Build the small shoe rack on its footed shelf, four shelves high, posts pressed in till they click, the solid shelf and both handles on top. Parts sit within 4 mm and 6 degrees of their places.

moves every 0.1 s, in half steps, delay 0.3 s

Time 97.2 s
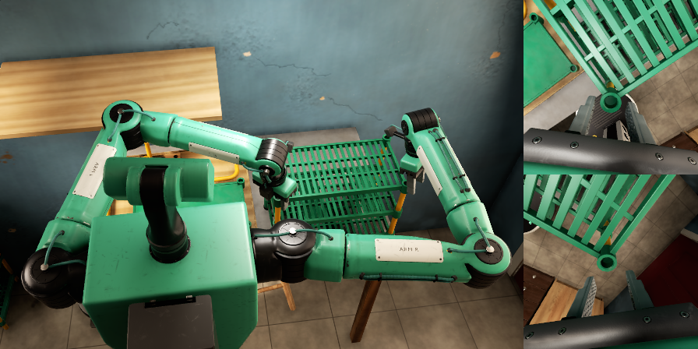C548 R606765473513599489565499576044e613727390 L508769463509599511579500439044e413709477

R476486510511534504500 L492478486
R476486510511534504500 L492478489
R476488510511534504500 L493476492500498500500
R478488511510534503500 L496472495501498498500
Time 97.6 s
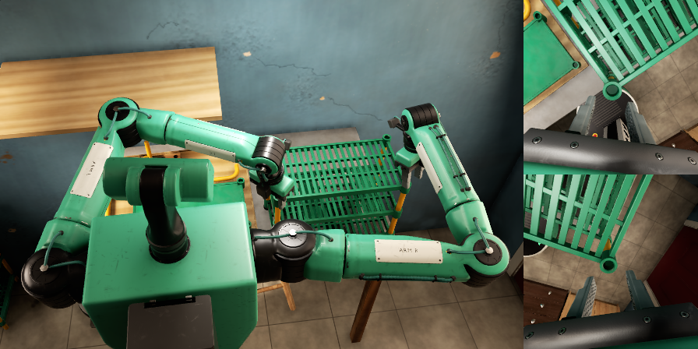C548 R602763476509599494580496559044e613728391 L506765461509599511579500439044e412707477

R478490511510534503500 L497470496
R475490512510534503500 L499468497
R476492510510534503500 L499466497
R478494511510534503500 L501468498
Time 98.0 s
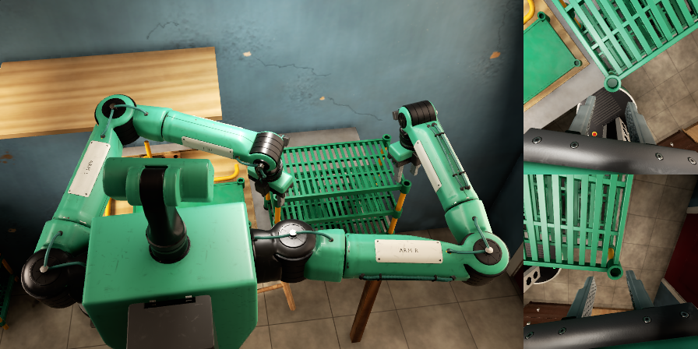C548 R598760479506600499593495536044e614728392 L506760460510599512579500439044e411704476

R480496512510532503500 L500470500
R477496512509534505500 L500472500
R477496512510534503500 L500474500
R477496512510532503500 L500476500
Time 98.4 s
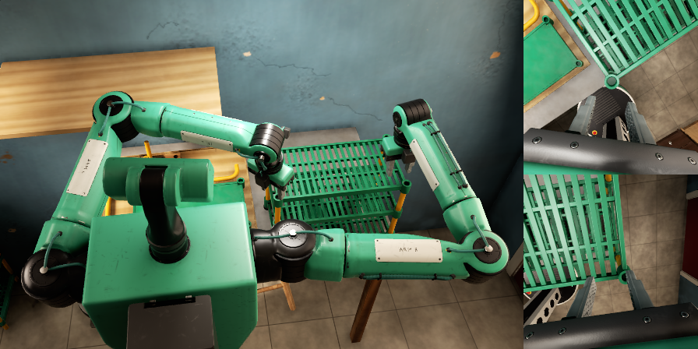C548 R593760482504600505599495511044e614728393 L506753461510599512579499439044e411701475

R478496511510530503500 L498480499
R482496508510528503500e502506505 L499482497499500502500
R485498506508522502500e502508505 L498486499
R488498505505516503500 L498488499
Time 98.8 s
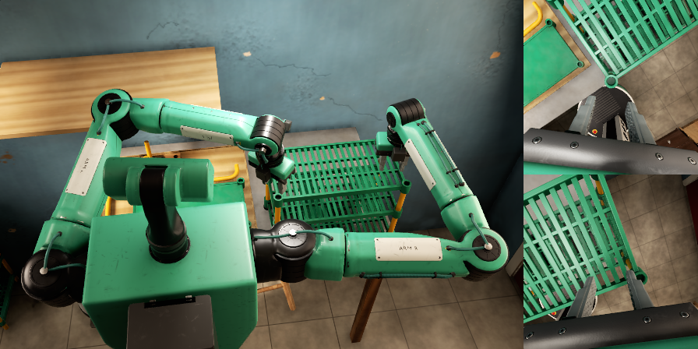C548 R589759485504599510599497489044e614728394 L506748461510599512579499439044e411699475

L498492499
hold
hold
hold
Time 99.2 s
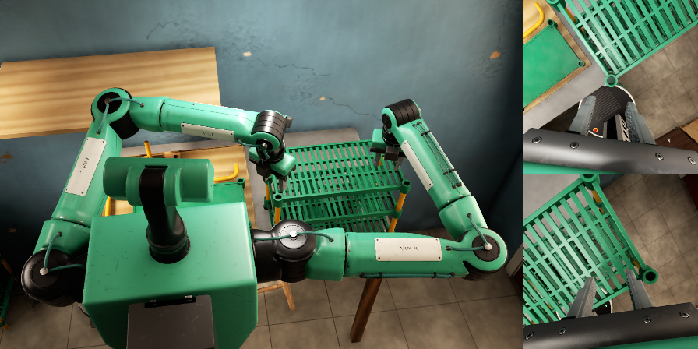C548 R587759486504599514596500474044e614729395 L506746461509599511579500439044e412698474

hold
L496498495
R496498495
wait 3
B499504495
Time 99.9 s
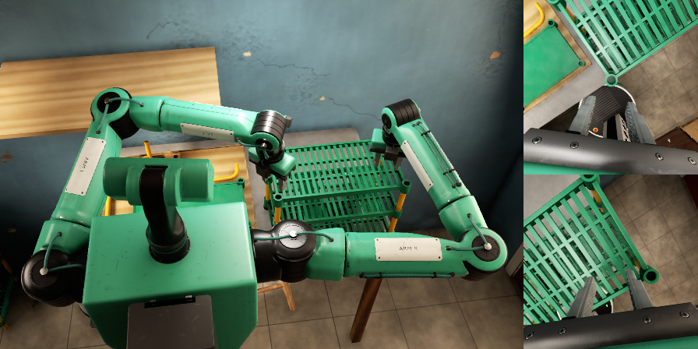C548 R586759486504599514597500474044e614729394 L506746461509599511579500439044e411697474

B497516481
R496494495501502498500 L494498494 B495531464
R490490492 B493543450
B493548444
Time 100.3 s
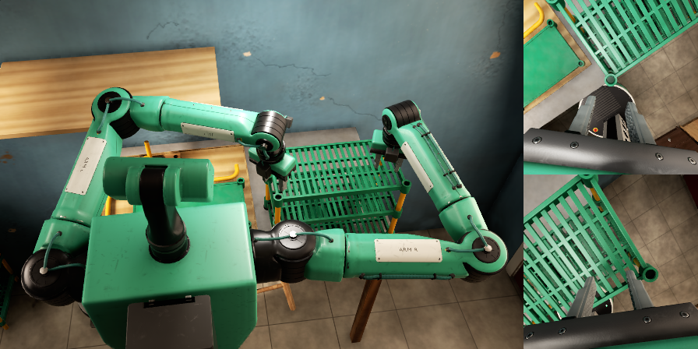C548 R587760483504599514596500472044e611729390 L507746460509599511578500437044e411697474

B493546447
B494537457
B496521474
hold
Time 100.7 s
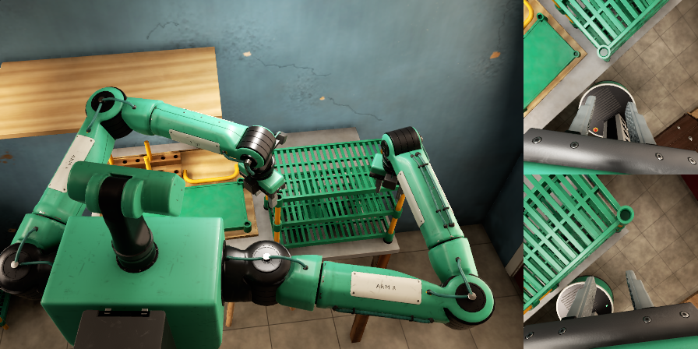C548 R582758454507599514590499456044e593729360 L498745444511599510567500426044e408697475

hold
hold
hold
hold
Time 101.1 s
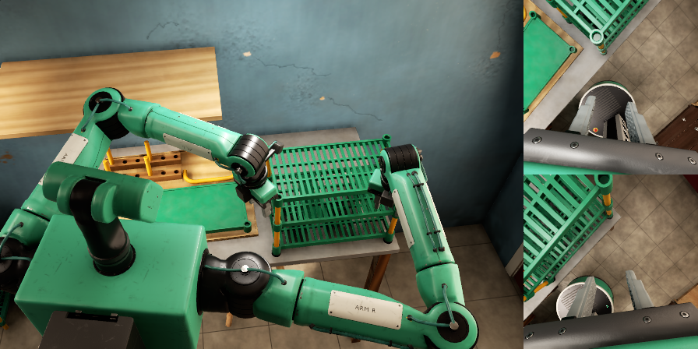C548 R581759448508599513588500452044e587729352 L497746441511599509563500423044e408698475

hold
hold
hold
hold
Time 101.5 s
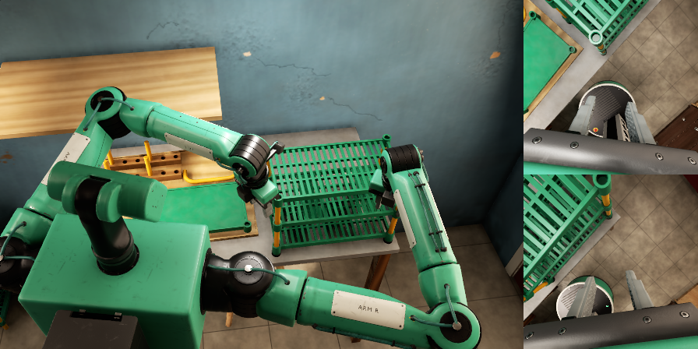C548 R581759447508599513588500452044e587729352 L497746441511599509563500423044e408697475

hold
R495498497 L495500497
R496506498e501510503 L496508498e503512499
R498520499e501522503 L498520499e503524499
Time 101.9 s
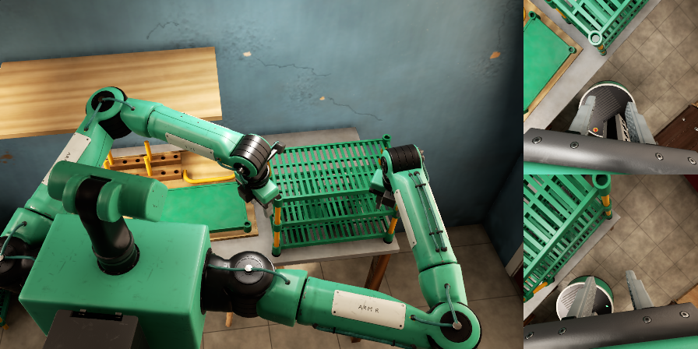C548 R582759447507599513588500452044e587729352 L498746441511599509563500423044e408698475

R498532499e501534503 L498532499e504536497
R499540497e500542500 L499540497e503544499
R497548496e500546500 L497550496e504550500
R496548498e500542500 L496550498e504548502
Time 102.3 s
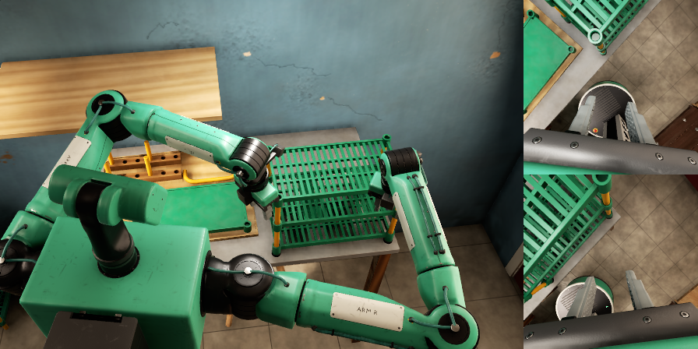C548 R581764448507599513588500452044e587733352 L497750441511599509563500423044e408702475

R496542498e500538500 L496542498e503542499
R498538499e500538500 L496538498e503542499
R498538499e501540503 L496538498e503542499
R498536499e501540503 L498538499e503542499
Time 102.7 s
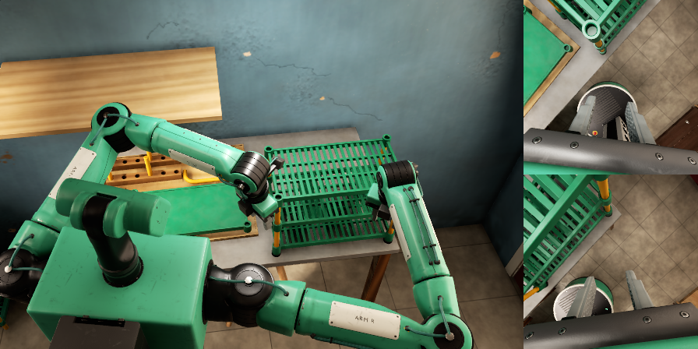C548 R581774447507599513588500452044e587742352 L497761441511599509564500423044e408712475

R496538498e501542503 L499540497e503544499
R497540496e500542500 L497542496e503544499
R499540497e500542500 L496540498e503542499
R498536499e501540503 L496538498e503542499
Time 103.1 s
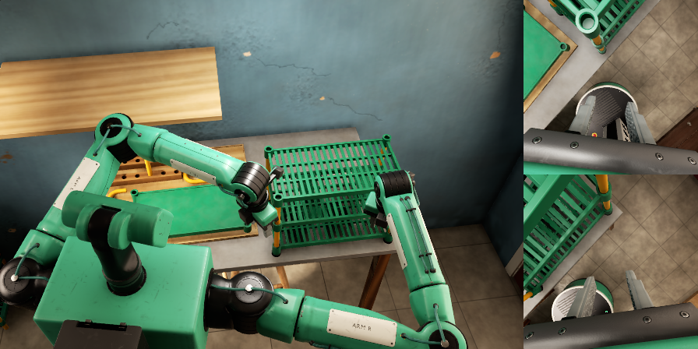C548 R581782448507599513588500452044e587749352 L497769441511599509564500423044e408719476

R496536498e501540503 L498536499e503542499
R496538498e501540503 L498538499e503542499
R498536499e501540503 L497536496e503540499
R498534499e501540503 L497536496e503540499
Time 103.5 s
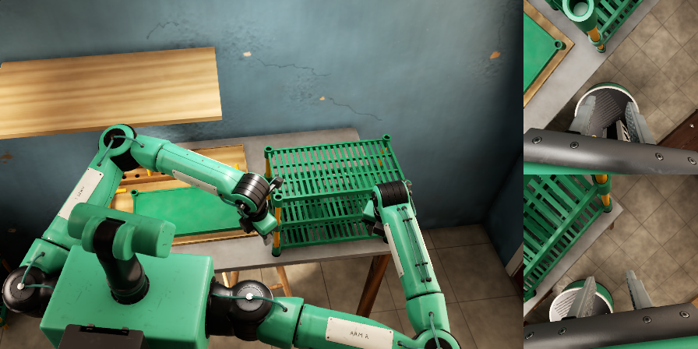C548 R581791447507599513588500452044e587758351 L497778441511599509564500423044e408728476

R496534498e501538503 L498536499e503540499
R496530498e501538503 L498532499e503538499
R498520499e502536505 L496522498e502532496
R498508499e503520504
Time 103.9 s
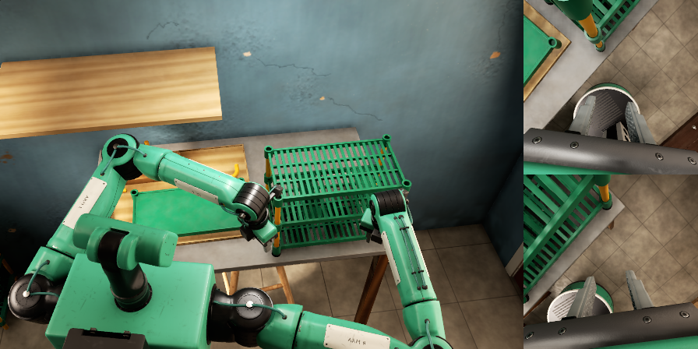C548 R581801447507599513588500452044e587769352 L497788441511599509563500423044e408738475

hold
hold
hold
hold
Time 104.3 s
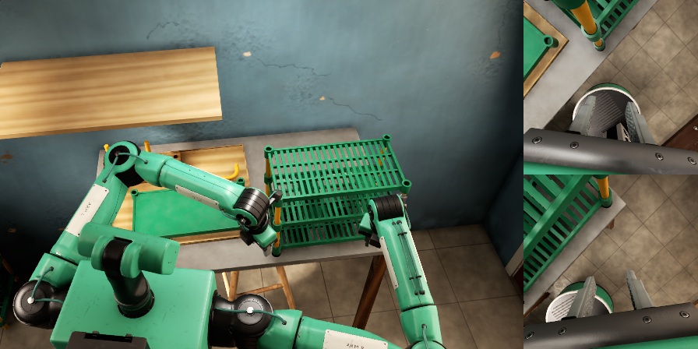C548 R581804448507599513588500452044e587774352 L497790441511599509563500423044e408742475

R479492497500500500488 L500518488494498499488
R455486495501498498500 L496536477488496498500
R429478495 L491556467481494497500
R412474495503498499500 L485570462478492495500
R400472495503496499500 L473576462475490495500
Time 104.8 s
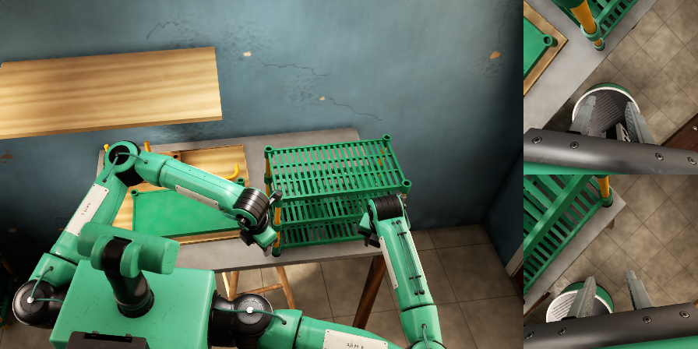C548 R578803447508599513588500452032e588774353 L497793440512599506564497423032e408745476

R394470494503496499500 L458574468477490496500
R389468494503496499500 L438566480481490497500
R388470495503496499500 L421556490486490497500
R387472497501496498500 L411544504489492499500
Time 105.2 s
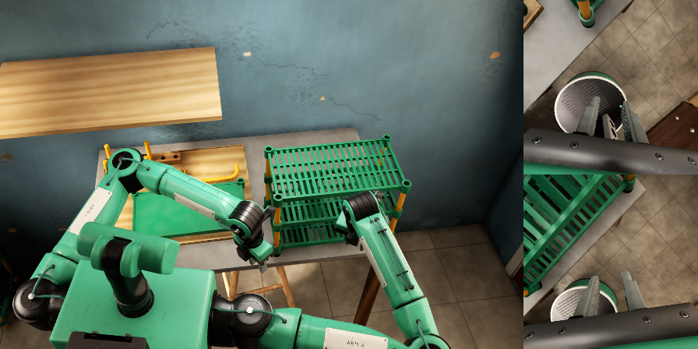C548 R560798447509598515589499454032e589773360 L493808432514598490569483430032e403759482

R389472498501496498500 L405532511494494499500
R388472500502496501500e493478615 L403524519496494500500
R388474500502494501500e486468620 L402518521
R387474502503494499500e476462631 L401512525502496501500
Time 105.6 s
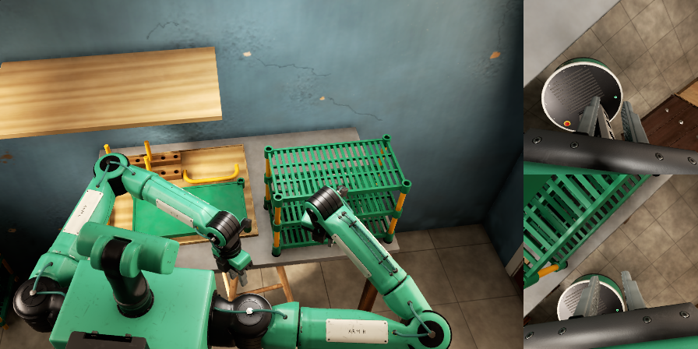C548 R536792446510598517590498457032e591771379 L477820432517597482573475436032e385768488

R388476504503494499500e461456636 L400510527504496502500
R387480506503494499500e451440626 L402508528504496502500
R388480509503494499500e439424615 L401504530504496502500
R387482511504492497500e428416606 L400502532506496501500
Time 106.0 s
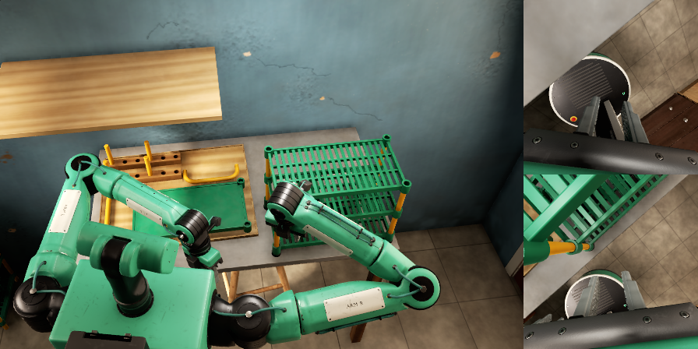C548 R513787447510597520592498460032e585763407 L455824437518597483575475439032e361770490

R388484513504492497500e417422600 L405502532506496501500
R388488516504490497500e410422588 L404502534505496503500
R392492522504490500500e406434576 L405500536505496503500
R391496527504490500500e400454577 L405498536506496501500
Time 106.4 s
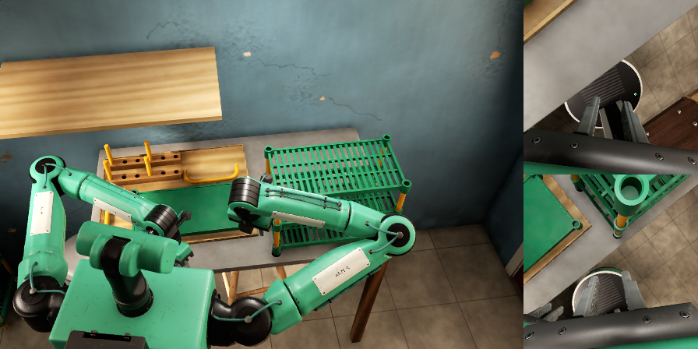C548 R489783450511597523594497465032e569745432 L434826444518597487577478441032e336770485

R391498531505488498500e394466576 L404498538506498501500
R393502537505488498500 L404498541508498502500
R396506539505488498500 L407496540508496502500
R401510543505486498500 L409496541508496502500
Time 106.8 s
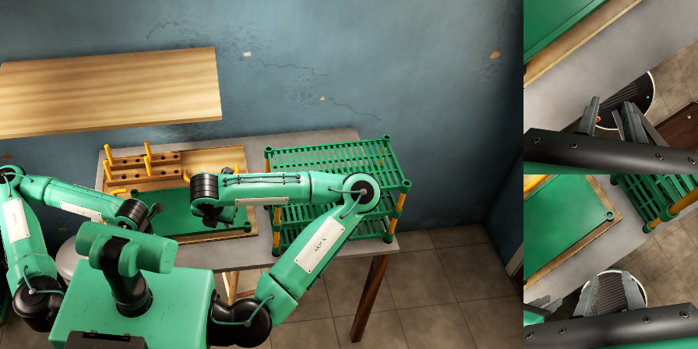C548 R465782456511596526596496471032e547733449 L413826453518598492579481442032e310770473

R400514548506484497500 L408496543508496502500
R405518552508484498500 L411494545508496502500
R407520556507484499500 L410492546508496502500
R413520559507484499500 L413492550510496503500
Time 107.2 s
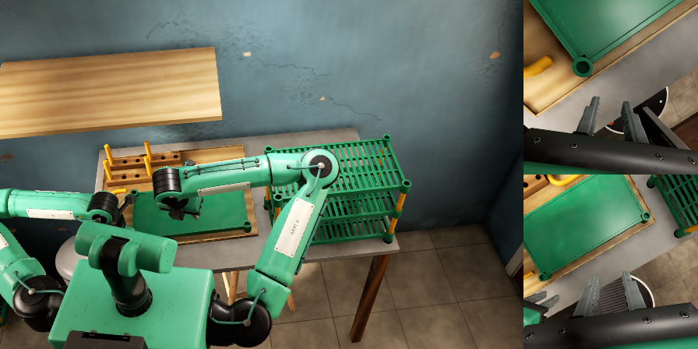C548 R443783465511595530598495481032e525731461 L392826462517598498581485443032e289771454

R418522562506482497500e426514523 L415492551511494501500
R418526566508482498500e428516519 L415490554511494501500
R418528569508482498500e430524519 L418488557511494501500
R424530572507482499500e436530517 L422488562511494501500
